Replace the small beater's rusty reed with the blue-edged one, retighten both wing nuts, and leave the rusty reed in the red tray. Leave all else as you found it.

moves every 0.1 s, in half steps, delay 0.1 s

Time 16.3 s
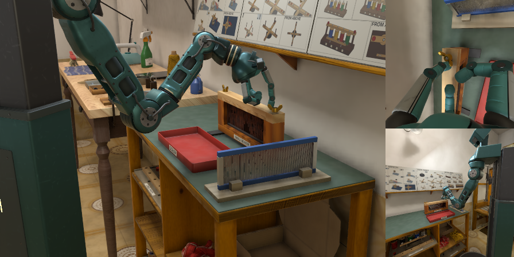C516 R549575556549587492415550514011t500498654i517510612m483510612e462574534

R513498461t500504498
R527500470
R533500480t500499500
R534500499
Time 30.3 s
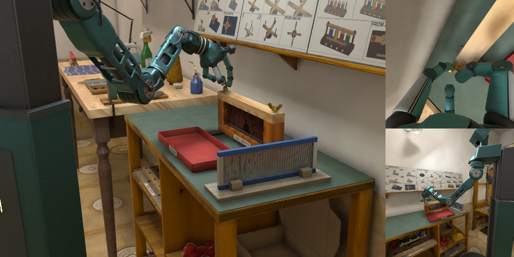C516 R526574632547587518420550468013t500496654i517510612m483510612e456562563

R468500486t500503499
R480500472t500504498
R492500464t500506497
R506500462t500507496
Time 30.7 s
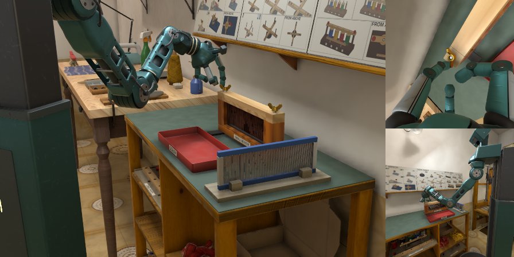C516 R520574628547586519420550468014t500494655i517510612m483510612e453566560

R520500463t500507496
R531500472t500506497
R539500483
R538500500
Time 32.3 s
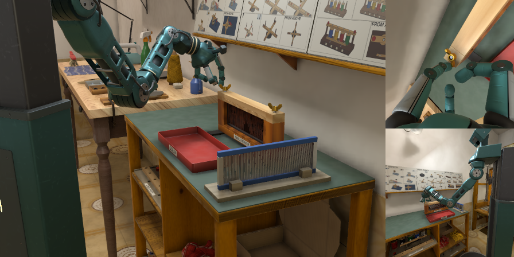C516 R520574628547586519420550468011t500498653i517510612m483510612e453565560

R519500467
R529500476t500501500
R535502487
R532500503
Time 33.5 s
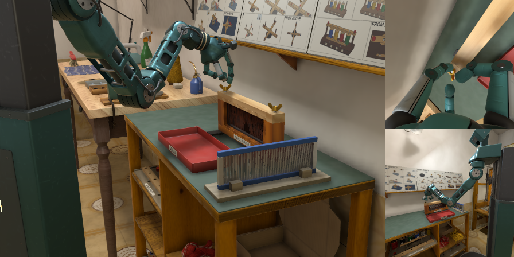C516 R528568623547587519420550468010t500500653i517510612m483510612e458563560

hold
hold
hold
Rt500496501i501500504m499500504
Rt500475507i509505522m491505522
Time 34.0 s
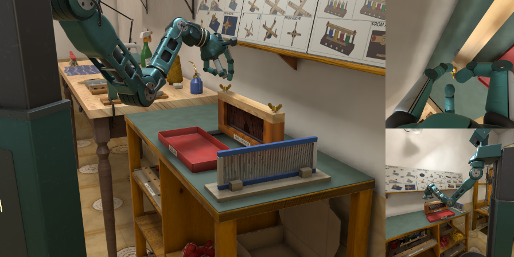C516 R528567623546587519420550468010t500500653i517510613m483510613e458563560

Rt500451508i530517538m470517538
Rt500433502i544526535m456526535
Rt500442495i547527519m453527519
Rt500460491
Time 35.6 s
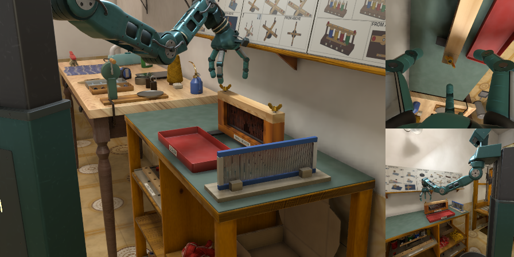C516 R526567627500600500401500483102t500435652i549529652m451529652e474536575

Rt500508500i490494500m510494500
Rt500508500i489494500m511494500
Rt500509500i490494500m510494500
Rt500509500i490494500m510494500
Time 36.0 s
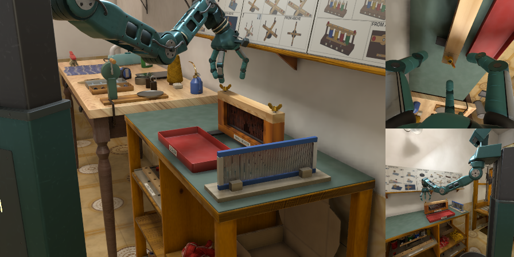C516 R526567627500600500401500483077t500446652i538522652m462522652e474536575

Rt500510500i490494500m510494500
Rt500512500i491495500m509495500
Rt500512500i496497500m504497500
Rt500512500i497498500m503498500
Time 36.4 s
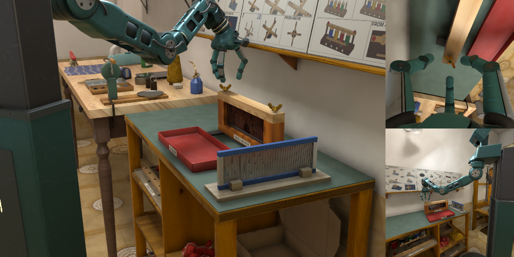C516 R526567628500600500401500483052t500461653i527516652m473516652e474536575

Rt500502500
Rt500508497i487492495m513492495
Rt500502500i499500500m501500500
R499506499500494500500t500504501
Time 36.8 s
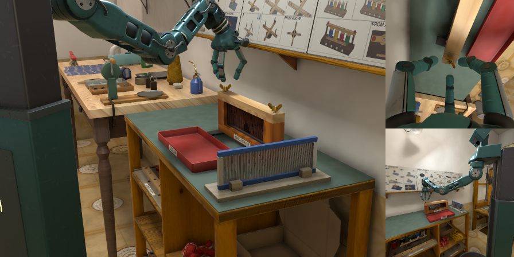C516 R526567628500600500402500483038t500468651i521512651m479512651e474536575

R499522501500480500500t500502501
R500536500500476500500t500507500i499499501m501499501
R500540500500486500500t500512500i492495500m508495500
R500532500t500512500i490494500m510494500
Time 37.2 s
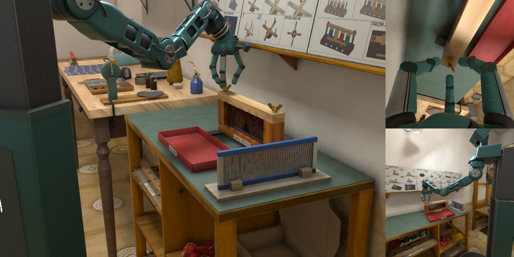C516 R526574628500600500404500471036t500474652i523513653m477513653e473540573

R500516500t500512500i489494500m511494500
Rt500510499i491495499m509495499
Rt500506497i492496496m508496496
Rt500505497i493496495m507496495
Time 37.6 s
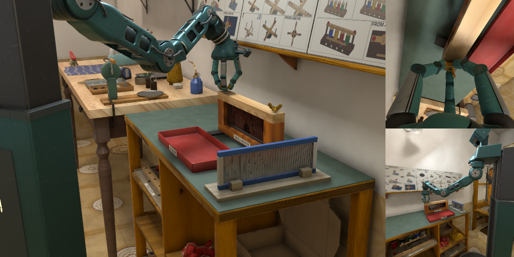C516 R526576628500600500404500471015t500485652i514508653m486508653e473541572

hold
Rt500505499i492495497m508496497
hold
hold
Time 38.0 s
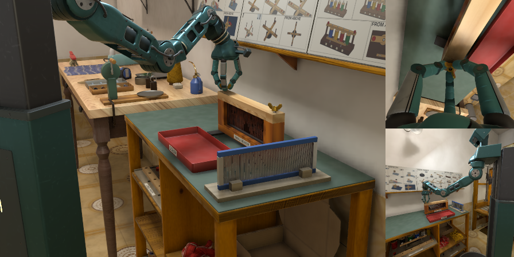C516 R526576628500600500404500471013t500486652i514508652m487508652e473541572

hold
Ri491495496m508496496
R500494500
R500484500
R499476499
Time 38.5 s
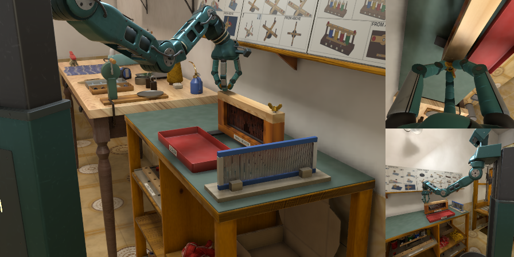C516 R526575628500600500404500471013t500486652i514508653m487508652e473540573

R499472499
R500478500
R501488501
hold
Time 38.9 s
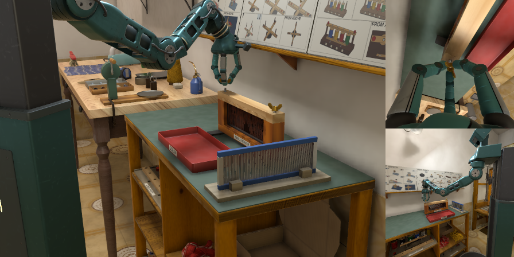C516 R526570628500600500404500471013t500486652i514508653m487508652e473539574

hold
R481504512507494496500i491496495m508497496
R459506526513486491500i491496495m508497496
R433508542519480485500i490496495m508497497
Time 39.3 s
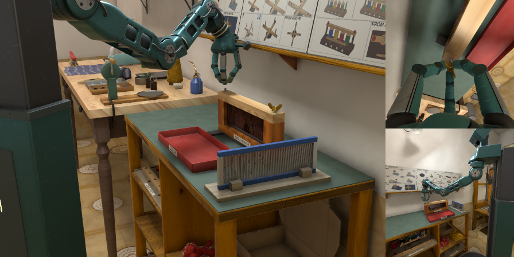C516 R524571629502600504405503468013t500486652i514508653m487508652e470543573

R418510553524474481500i491496495m508497497
R406514554519472485500i491496496m508497497
R404514549510472491500i491496495m508497496
R412512540499474499500i490496495m508497496
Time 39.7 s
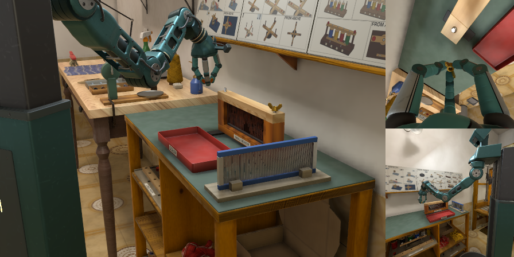C516 R506573641511598519414519452013t500486652i514508652m487508652e457554571

R422510528488476505500i490496495m508497496
R431512519481480509500i490496496m508498497
R436520515478482509500i490496496m508498497
R438546516480484510500i490496495m508498496
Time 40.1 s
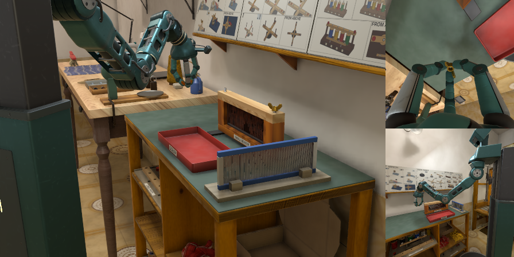C516 R489576646506599511423511437013t500486652i514508652m487508652e452552575

R441574516481484509500i490496495m509498496
R457594512488488505500i490496495m509498496
R474602510t500505498i489496495m510497496
R484600506501496501500t500506497i488495494m511497495
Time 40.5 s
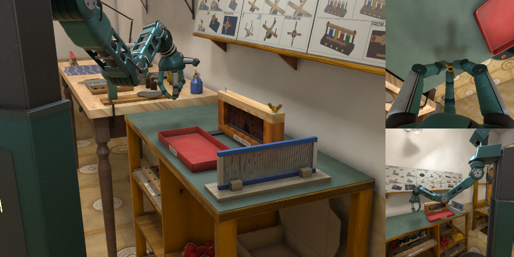C516 R478592649500600499429500429013t500486652i513508652m487508652e447553576

R487588504t500507496i487494493m512496494
R491570502t500507497i487494493m512496494
R497554503t500506497i487494493m512497494
R499536501i487495494m512497495
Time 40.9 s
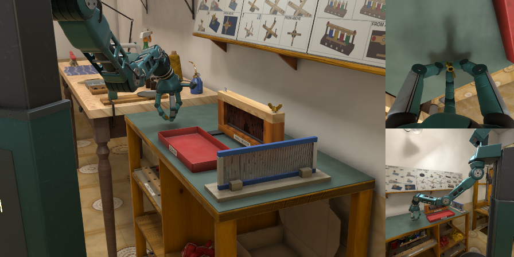C516 R476610650499600500430500428012t500487652i513508652m487507652e446555574

R500524500t500503499i492497496m508498497
Rt500501500i497499499m503499499
Rt500499500i501500500m499500500
hold
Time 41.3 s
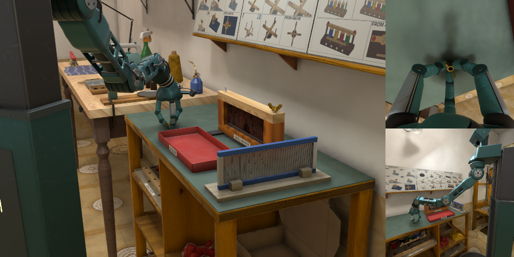C516 R476614650500600500430500428013t500486652i514508652m487508652e446555574

Rt500498500i502501500m498501500
Rt500497500i502501500m498501500
Rt500493500i505503500m494503500
Rt500486500i511507500m488507500
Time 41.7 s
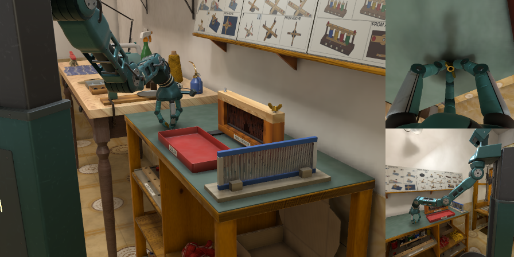C516 R476614650500600500430500428017t500484652i515509652m485509652e446556574

R500502500t500484500i515509500m485509500
R500502500i514508500m486508500
Rt500492500i511506500m489506500
Rt500498500i504502500m497502500
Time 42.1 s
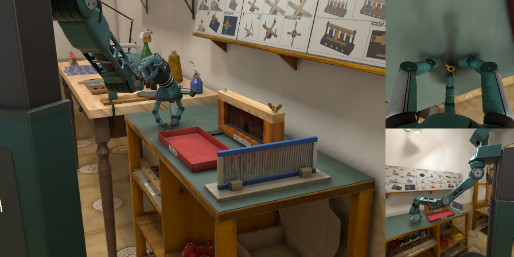C516 R476614650500600500430500428049t500468652i528516652m471517652e446556574

Rt500503500i496498500m505497500
Rt500508499i490494498m511494498
Rt500510498i486492497m514492497
hold
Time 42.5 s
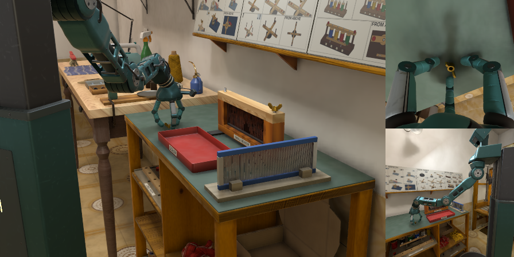C516 R476614650500600500430500428041t500471651i525514651m475514651e446556574

Rt500496501i503502502m496502502
Rt500494502
hold
R500498500t500496501
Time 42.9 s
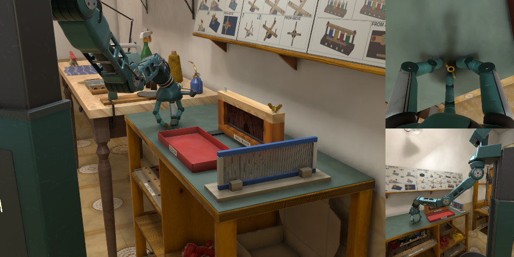C516 R476614650500600500430500428039t500471652i524514651m476514652e446556574

R500480500t500497501i503502501m497502501
R501458499t500499501i502501501
R506436495500502500500t500501500i501500500m499500500
R512422486500504500500
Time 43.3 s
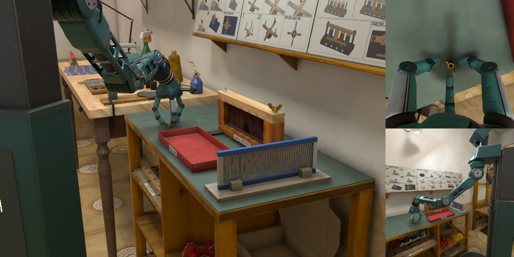C516 R476608650500600500430500428046t500468653i527515653m473516653e446556573

R517408480500508500500
R524400473499510499500
R538404465501514499500
R553416454504516496500
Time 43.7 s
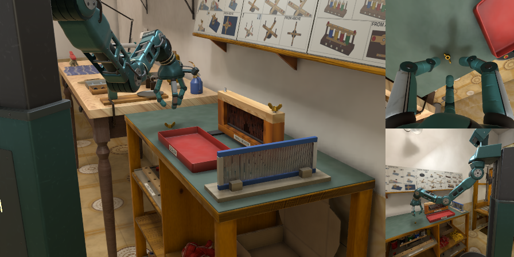C516 R480588645501600501426501433044t500470652i526515652m473515652e449555574

R571440444507522496500
R581464437510524493500
R587480435512526492500
R587486432512526492500
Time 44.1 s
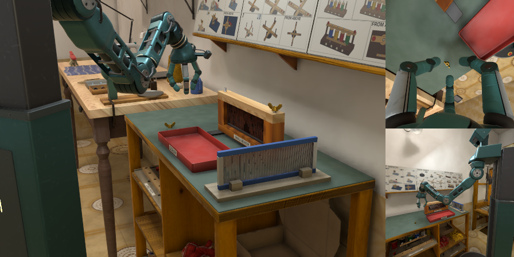C516 R496577633505600508416509446044t500470652i526515652m473515652e456558568

R588488430510526493500
R585488427509526495500
R580490424507528496500
R577490421506528497500
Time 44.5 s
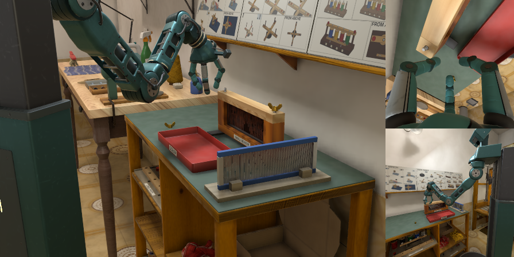C516 R515574617512598514408516465044t500470652i526515652m473515652e463561559

R573488417503526500500
R569490413500526503500
R564490409497526506500
R559490408495526507500
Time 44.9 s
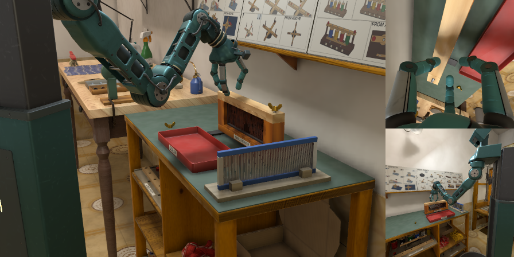C516 R532572596513598513402515487044t500470652i526515652m473515652e471561552

R558488406494526508500
R555488403492526510500
R554490402491526511500
R553490403492526510500
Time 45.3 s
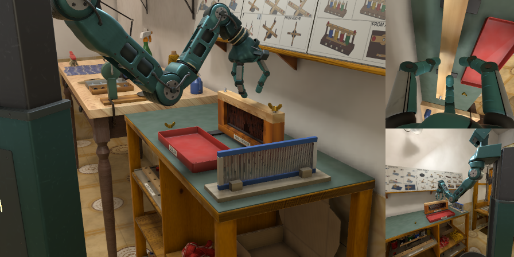C516 R542570578509599507400508503044t500470652i526515652m473515652e481558546

R551490407492524510500
R545490416492522510500
R536492432494518508500
R525496453497514506500
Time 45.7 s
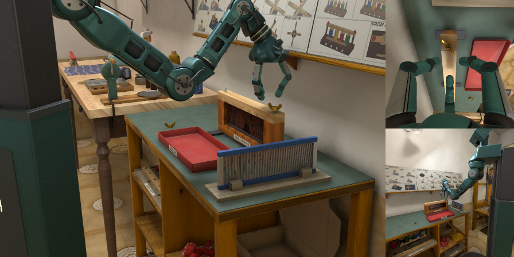C516 R552568559502600501402501520044t500470652i526515652m473515652e489552540

R514498477
hold
hold
hold
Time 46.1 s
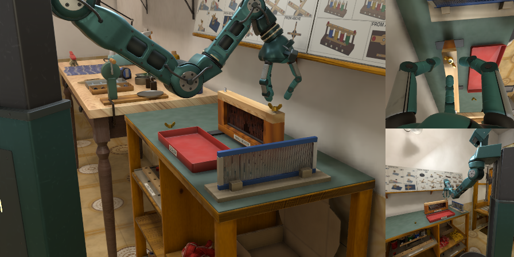C516 R555567554500600501403500524044t500470652i526515652m473515652e491551538

hold
R500506500500484500500
R500514500500470500500
R499524499500470500500
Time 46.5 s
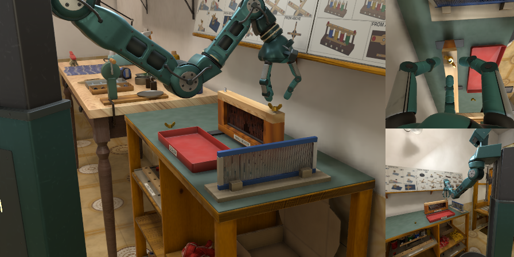C516 R555568554500600500401500517044t500470652i526515652m473515652e490553537

R500528500500476500500t500502500i498499500m502499500
R500530500t500508500i493496500m507496500
R500528500500496500500t500512500i490494500m510494500
R500516500t500512500i490494500m510494500
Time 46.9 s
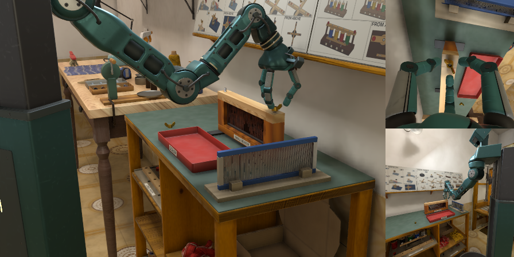C516 R555574554500600500400500503036t500474652i523513652m477514653e488556535

Rt500512500i490494500m511494500
Rt500501499i498499499m502499499
R499500499t500503498i496498498m505497497
Rt500504497i494497496m507496495
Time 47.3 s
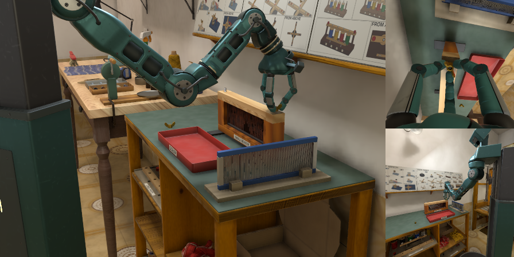C516 R555576554500600500400500502018t500483652i515508652m484509653e487556535

Rt500502499i497498498m504498498
Rt500503499i497498498m504498498
Rt500503498i496498498m505497498
Rt500505498i495497497m506497497
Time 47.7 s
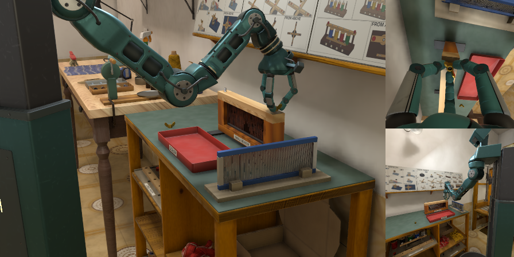C516 R555576554500600500400500502016t500484652i514508651m486508651e487557535

Ri494496497m507496497
R499498499t500506497i493496496m508495496
R499488499
R499478499t500507497i492495496
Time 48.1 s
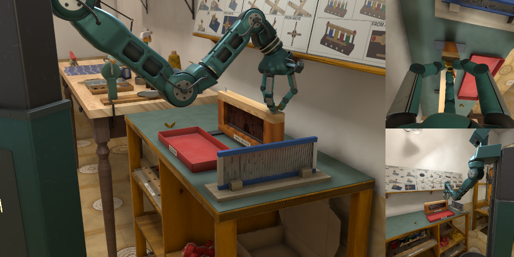C516 R555576554500600500400500502014t500485651i513508651m487508651e488556535

R500472497t500505498i493496497m506497497
R500474500t500503499i495497498m504498498
R501484501
Ri494496497
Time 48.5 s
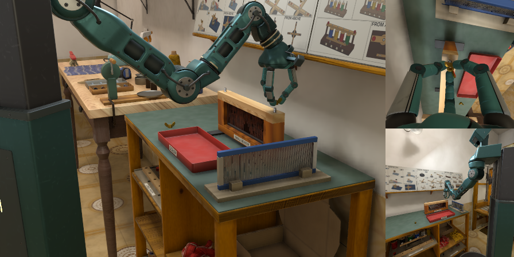C516 R555570554500600500400500503014t500486651i514508651m487507651e489554536

hold
hold
R485500522503496497500
R470502547506492492500
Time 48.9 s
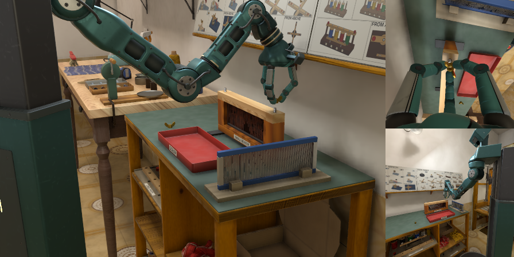C516 R554570556501600501400501501014t500486651i514508651m487507651e489555537

R454504572508486488500
R445504588511482485500
R439504599513482485500
R437504600513482485500m504499498
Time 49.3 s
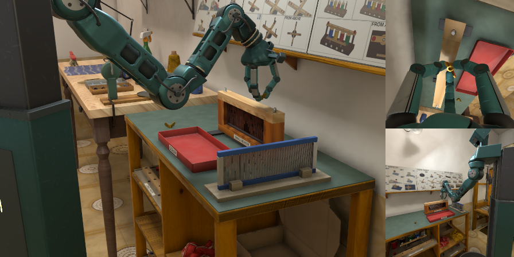C516 R541571577512599511401513489014t500486651i514508651m487507651e478561542

R437504600513480485500m504499498
R437506600512480484500m505499498
R433506599511480485500m505499498
R430506596509480489500m505499498
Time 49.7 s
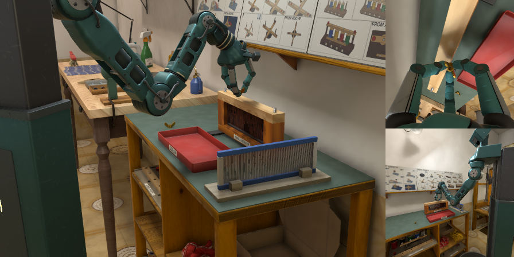C516 R530572596520596520406524477014t500486651i514508651m487508651e466566548

R425504593506480492500m505499498
R421506588503480494500m505499499
R417506584499480499500i493496497m505500499
R413506580496480501500m505500498
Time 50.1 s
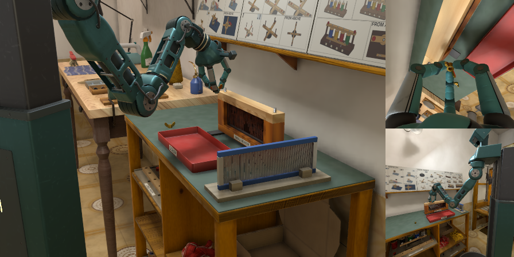C516 R513573615521595524411529464014t500486651i514508651m487508652e457567554

R407504574491480505500m505500498
R402504568487480506500m505500498
R399504565483480511500m505500498
R398506560481480512500m505500498
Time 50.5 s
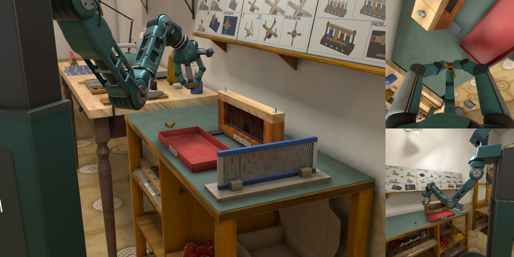C516 R492574631513598518417521449014t500486651i514508651m487508651e450563564

R398508558480480513500i492495496m506499498
R398514558480480513500t500502499i493496496m505500498
R405532557483482511500t500503499i492495496m505500498
R416558550487484509500m505500498
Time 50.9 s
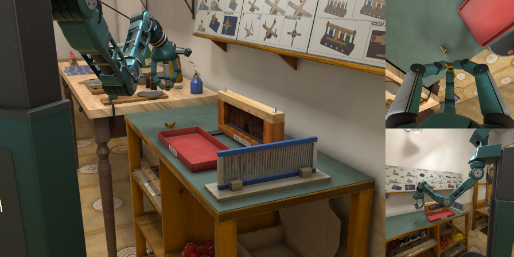C516 R470579643503600504424505436014t500485651i514508651m487508651e443556574

R437584541493486507500i491495495m507499497
R457600533497490503500t501505498i491494495m508499497
R472602526499492501500i490494494m508498496
R481596520501494501500m508499497
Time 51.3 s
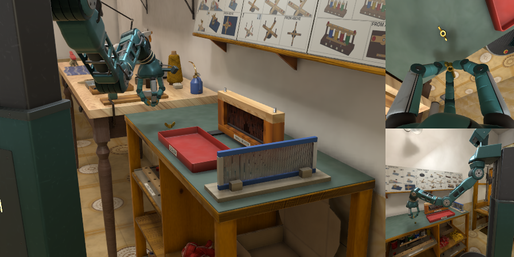C516 R459598650500600499429499429013t500486651i514508651m487507651e438556575

R490582512503496500500t501505498m508499497
R496564504t501505498m508499497
R500542500t501505498m508499497
R503526500t500503498i493496496m506499497
